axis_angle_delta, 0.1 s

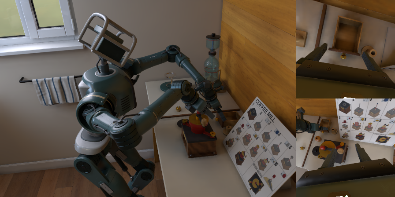R 509 -112 284, 50 40 -77, 62 -78 1, 60. L 597 223 67, 45 13 -88, 27 -96 0, 110. Base. Camera 479 -1116 933, -19 85 -50, 98 18 -6

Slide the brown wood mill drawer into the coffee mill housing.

right position: 0.0 0.0 0.0
left position: 0.0 0.0 -0.6
base: 0.0 0.0 0.0
